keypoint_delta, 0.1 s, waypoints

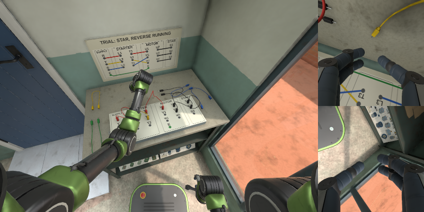R 221 856 88, 6 90 43, 16 -43 89, 24, tips 0 -21 145, 12 20 147, -12 20 146. L -138 654 648, 3 80 59, -92 25 -29, 24, tips 0 21 145, 12 -20 147, -12 -20 146. Base. Head 0 53. Camera 1551, 0 80 60, 100 0 0

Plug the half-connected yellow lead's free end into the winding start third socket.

R500500500500503497502499505t500500500i500500500m500500500 L499550504496501499504499501t500499500i500500500m500499500 B500500500 E499500
